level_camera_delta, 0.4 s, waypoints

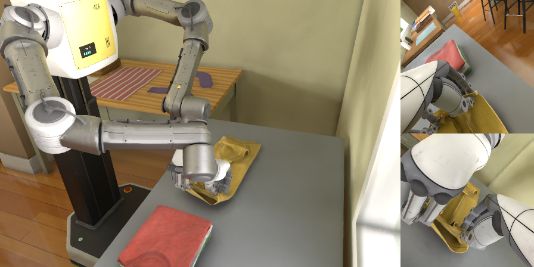R 13 634 696, 4 100 8, 43 -9 90, 0, tips 18 45 132, 24 62 135, 6 60 134, -11 58 131. L -84 634 742, 5 99 10, 42 -11 90, 0, tips 18 -46 132, 25 -62 135, 7 -63 134, -11 -59 131. Base. Camera 700, -3 53 85, 100 5 0

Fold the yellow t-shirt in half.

R511463521502500499500t501511496i499492497m500497499r500499500 L510462522503500499499t500491497i498508497m499504499r500501500 B500500500
